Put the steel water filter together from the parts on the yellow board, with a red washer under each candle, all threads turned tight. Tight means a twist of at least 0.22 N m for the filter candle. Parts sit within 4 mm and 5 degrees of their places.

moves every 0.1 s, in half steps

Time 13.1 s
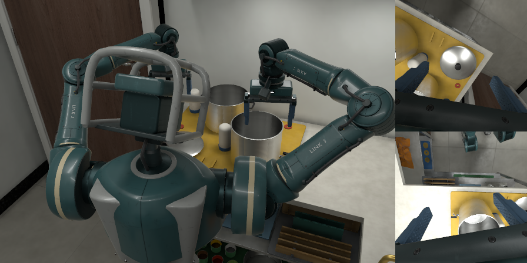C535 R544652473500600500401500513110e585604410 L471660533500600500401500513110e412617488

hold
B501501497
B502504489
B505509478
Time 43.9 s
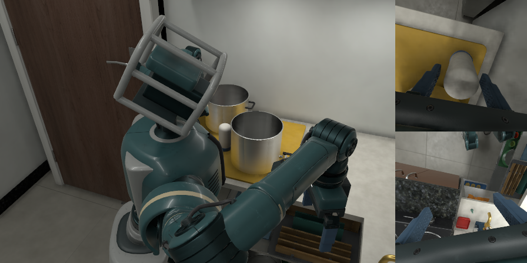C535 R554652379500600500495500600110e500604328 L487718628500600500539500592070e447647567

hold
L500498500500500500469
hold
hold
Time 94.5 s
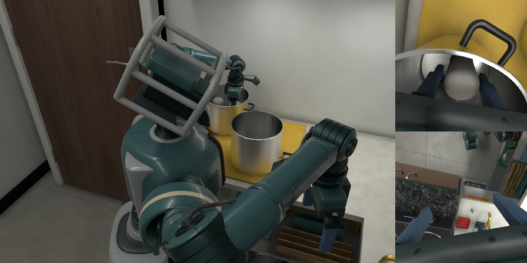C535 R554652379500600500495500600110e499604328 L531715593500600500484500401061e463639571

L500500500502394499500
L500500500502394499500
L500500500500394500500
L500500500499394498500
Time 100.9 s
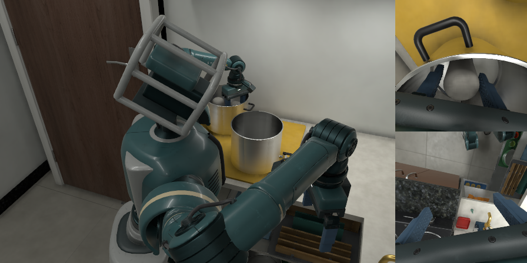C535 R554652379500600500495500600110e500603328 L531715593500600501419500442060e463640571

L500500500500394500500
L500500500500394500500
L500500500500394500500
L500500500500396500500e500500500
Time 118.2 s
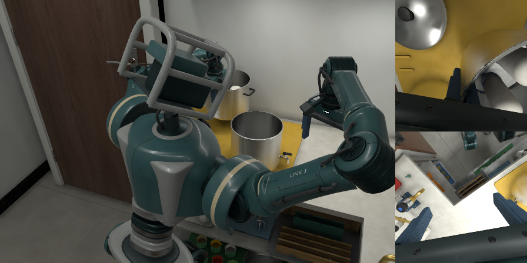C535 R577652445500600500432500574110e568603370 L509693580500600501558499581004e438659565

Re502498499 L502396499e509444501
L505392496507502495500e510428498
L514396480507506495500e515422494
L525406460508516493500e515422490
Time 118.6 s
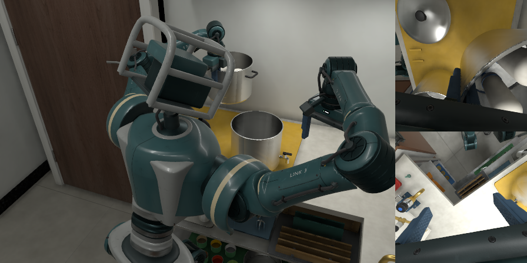C535 R576652445500600500432500574110e568603370 L511672577500600501561499579004e442646565

L529436448507536495500e515432488
L532462445507554495500e513446489
L533482446505562496500e516466492
L530490450505562496500e517486495
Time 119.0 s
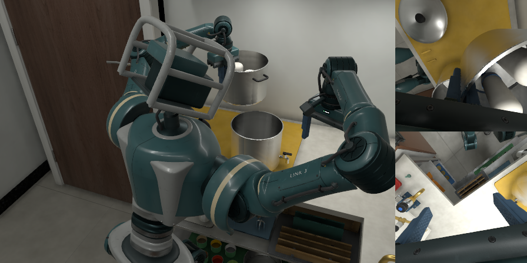C535 R577652444500600500432500574110e568603370 L518666566500600502587499549004e446635563

L527494453504560494500e519498499
L527492453504560494500e521496498
L527492453502562495500e521496498
L528492450502562493500e525496497
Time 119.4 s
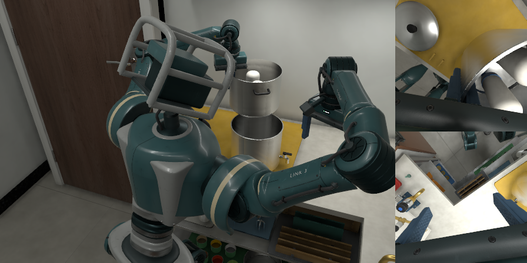C535 R577652444500600500432500574110e568603370 L523666555500600502600500503004e451634562

L528494450502558493500e525498497
L528492450500552494500e526498496
L525494454500542494500e526496494
L521494462499530492500e517496495
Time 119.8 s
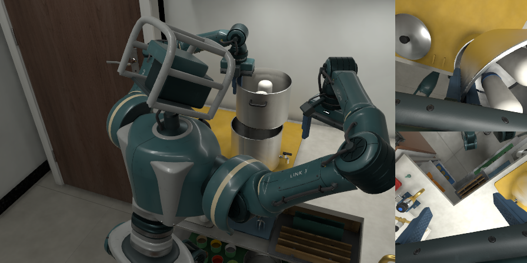C535 R577652444500600500432500574110e568603370 L529667545501600502594500467004e458633561

L513492478499516492500e510500498
L505492491497504493500
hold
hold
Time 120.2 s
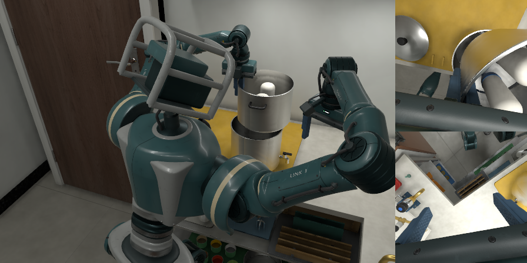C535 R577652444500600500432500574110e568603370 L530667544501600502593500463004e460634561

L487496499493500494500
L472500500491500495500
L473510502
L483518500496500495500
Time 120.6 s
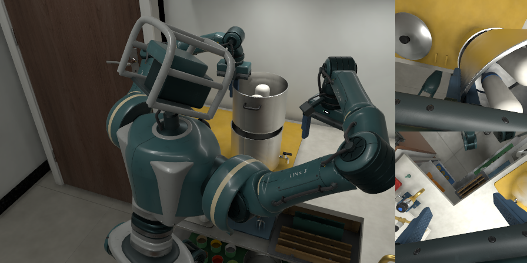C535 R576652444500600500432500574110e568603370 L525669544501600499593499463004e456635562

L495520498496500495500e491510504
L499516498e494506502
L502514499e494506502
L500514500e496508501
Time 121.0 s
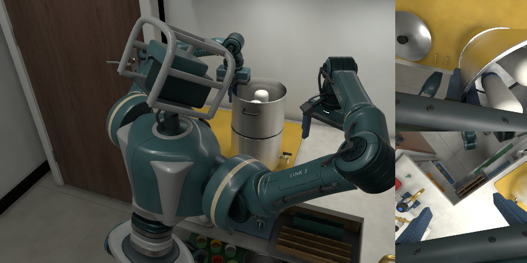C535 R577652444500600500432500574110e568603370 L525674544500600499593499463004e454637563

L499508498496500495500e498504501
L499502498497500499500
hold
hold
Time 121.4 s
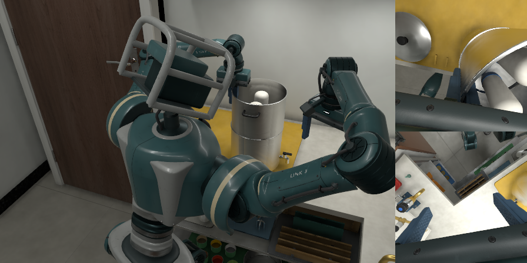C535 R577652444500600500432500574110e568603370 L525675544500600500593500463004e454637563

hold
L498498501
L498502501497500503522
hold
hold
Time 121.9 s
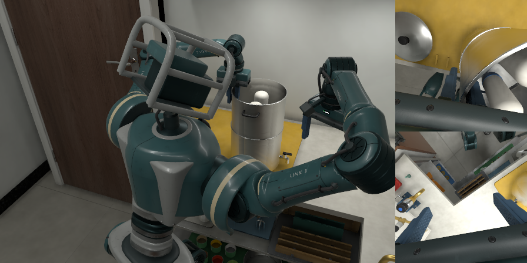C535 R576652444500600500432500574110e568603370 L525675544499600500593501463020e455637563

hold
hold
hold
L500496500
L500476500
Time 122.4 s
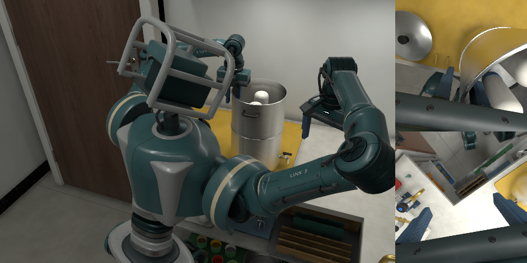C535 R576652444500600500432500574110e568603370 L524675544499600499593501463026e455637563

L500450500e503468490
L502422499e500434478
L496404500500500500503e494414468
L475406508e473422470
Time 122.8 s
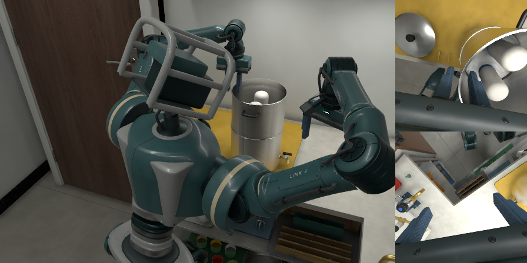C535 R577652444500600500432500574110e568604370 L524660544499600499593501463026e454625559

L450428515500500500505e451448480
L427480522e428488498
L413530525500500500504
L410556527
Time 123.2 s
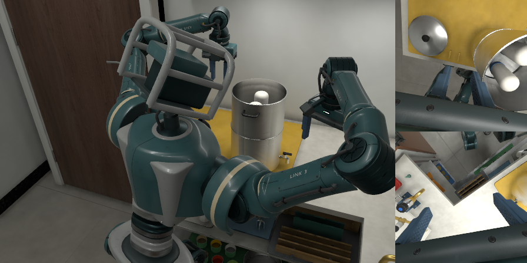C535 R576652444500600500432500574110e568604370 L510654548499600499593500463035e440622558

L410562529503500501504
L410562527
L411562526500502500504
L411564526
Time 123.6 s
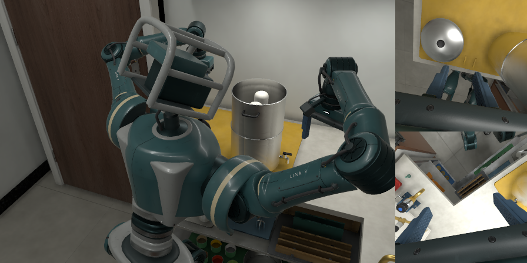C535 R576652444500600500432500574110e568604370 L491668554499600500593500462043e420635559

L413568525500500500504
L424576521501500502500
L440588517501500502504
L460600513
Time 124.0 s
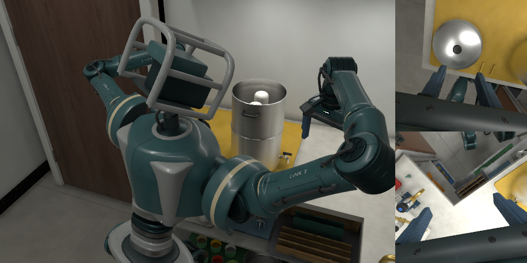C535 R576652444500600500432500574110e568604370 L475684558499600500593500462051e403649553

L477606507502502499500
L490608502
L498604501500500500503
L500586500500500500500
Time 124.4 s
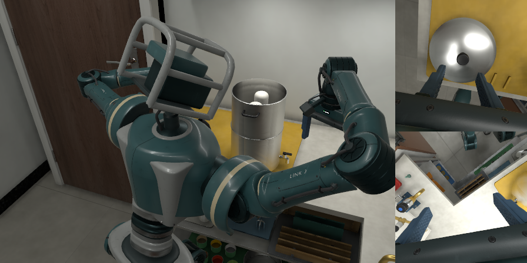C535 R576652444500600500432500574110e568604370 L471707559499600500592501462054e398655550

L500564500
L500532500
hold
L500500500
hold
L500502500500500500496
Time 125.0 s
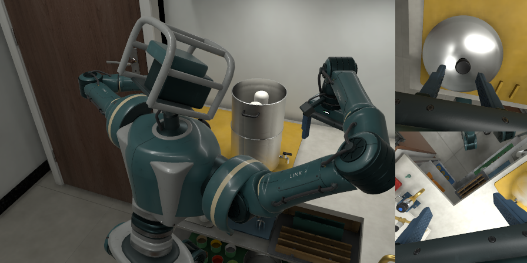C535 R576652444500600500432500574110e568603370 L472716559499600500592501461054e398656550

L504512499
L506524500500500500493
L506536500
L502540499
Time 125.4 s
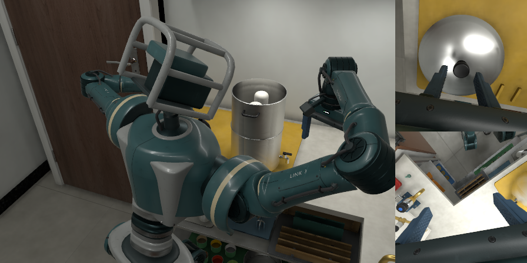C535 R576652444500600500432500574110e568603370 L472721559499600500592501461047e399656551

L500536500
L500528500
L502516499
hold
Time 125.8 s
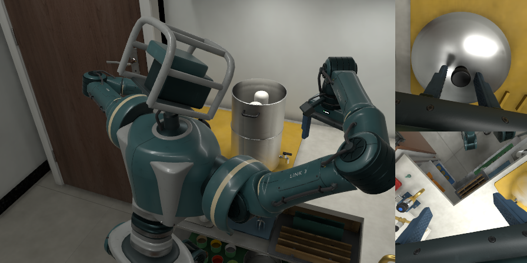C535 R576652444500600500432500574110e568603370 L473727559499600500592501461047e400656552

L500500500
L500500500500500500472
hold
hold
hold
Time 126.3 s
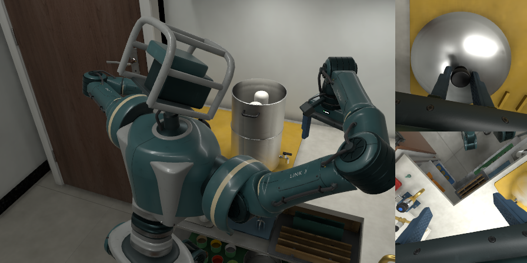C535 R576652444500600500432500574110e568603370 L473727559499600500592501461031e400656552

hold
hold
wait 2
L500476500
L500450500
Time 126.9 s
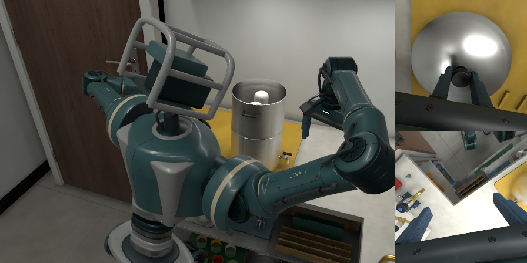C535 R576652444500600500432500574110e568604370 L473727559499600500592501461031e400656552

L500424500
L500406500500498500500
L500396500
L500394500
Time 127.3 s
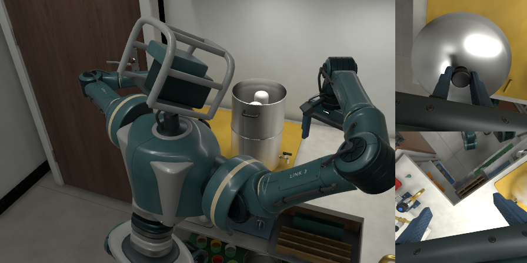C535 R576652444500600500432500574110e568603370 L472707559500600500593500462031e398655551

L501392502500498500500
L501392502
L502394499501498502500
L502396499
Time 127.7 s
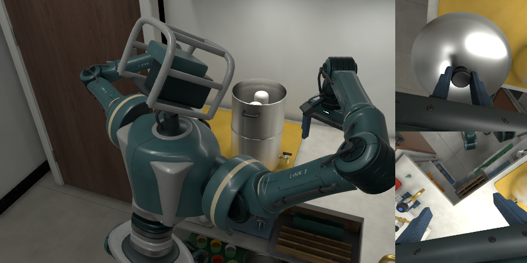C535 R576652444500600500432500574110e568603370 L472684559500600501593501463031e402651553

L504408499500498500500e523464510
L504420499
L508424499500498500500e524456506
L521418494e531434503
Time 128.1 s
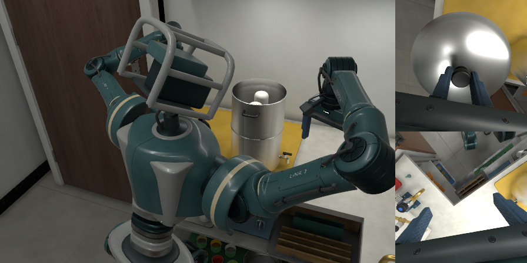C535 R576652444500600500432500574110e568604370 L473665559500600500593501464031e406643555

L536408488500496500500e540414497
L555418483e555414498
L575436477500498500500e568424499
L590456471500498500500e579432499
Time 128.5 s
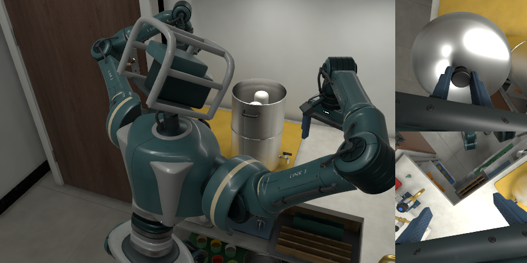C535 R576652444500600500432500574110e568603370 L485648555499600500594501466031e418625554

L597474468500498500500e583442498
L599490468500498500500e584454495
L602500469e586464494
L602506469499498498500e589468491
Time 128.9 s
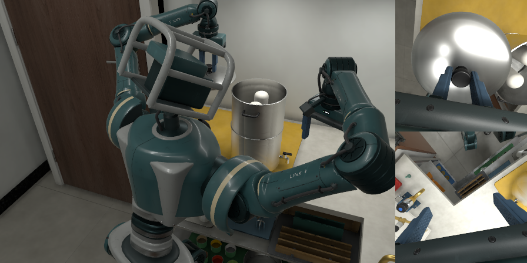C535 R576652444500600500432500574110e568604370 L506645549498600500595502468031e436615553

L601506467499498498500
L597506468
L593506470502498499500
L577504476
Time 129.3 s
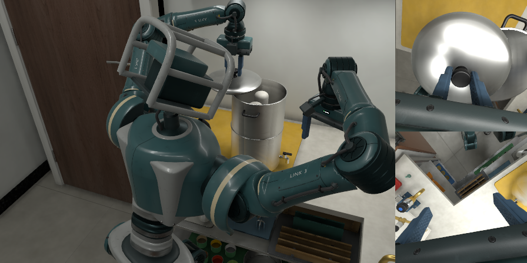C535 R577652444500600500432500574110e568603370 L527646542498600500595502469031e456610550

L555502483
L527500492499500498500
L508500499
hold
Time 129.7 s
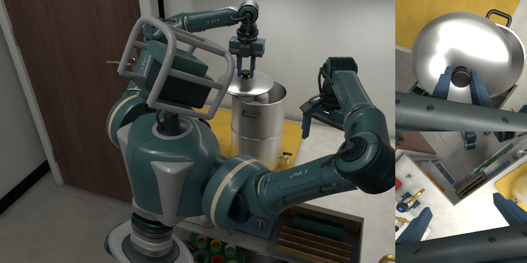C535 R577652444500600500432500574110e568603370 L534646539499600500595501470031e463609548

hold
L515500494
L530500488
L539502485
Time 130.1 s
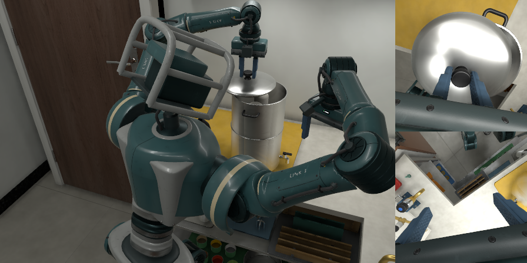C535 R576652444500600500432500574110e568603370 L538647538499600500595501470031e466609547

L541502484
L539508485
L532514488
L517520493
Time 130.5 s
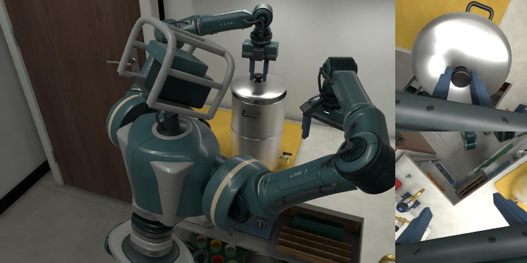C535 R576652444500600500432500574110e568603370 L545648535499600500595501469031e474610544

L506520498
L500520500
L500518500
L500512500
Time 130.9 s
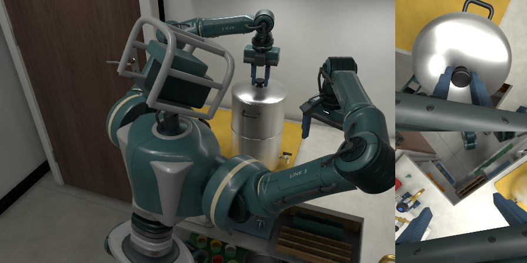C535 R576652444500600500432500574110e568603370 L546653535499600500595501470031e474611545

hold
hold
L500506500500500500519
hold
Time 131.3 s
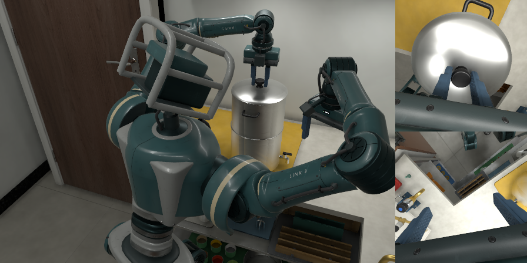C535 R576652444500600500432500574110e568603370 L546653535499600500595501470036e474612545

hold
hold
L500496500
L500478500
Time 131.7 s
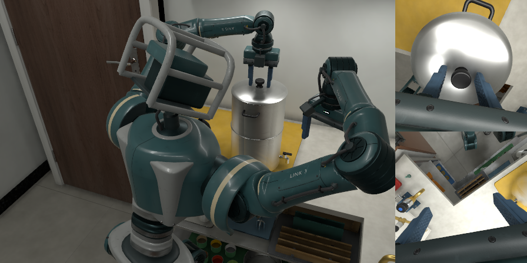C535 R576652444500600500432500574110e568603370 L546653535499600500595501470050e474612545

L499458496500500500506
L492442484e498472477
L481440467500500500512
L466460440
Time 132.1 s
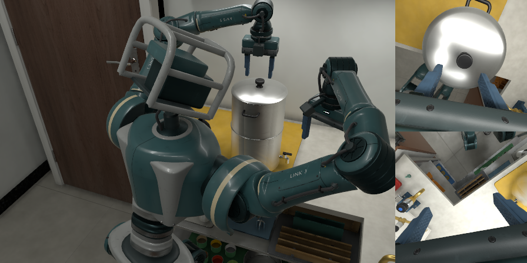C535 R577652444500600500432500574110e568603370 L544641530500600500595500470067e473607541

L453482419500500500512
L449494413
L451496414498500501504
L460498430
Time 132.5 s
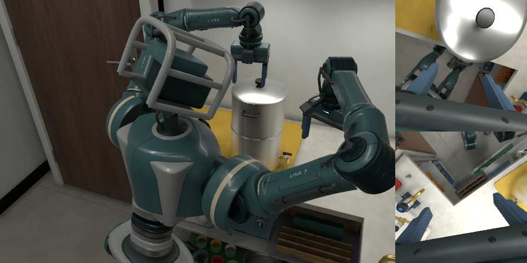C535 R576652444500600500432500574110e568603370 L533640512500600500595500469079e466602540

L470498450
L485500472
L496500489
hold
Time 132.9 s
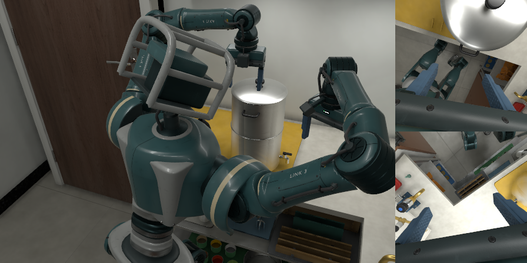C535 R576652444500600500432500574110e568603370 L530640507500600500595500470079e465600539

hold
hold
hold
hold
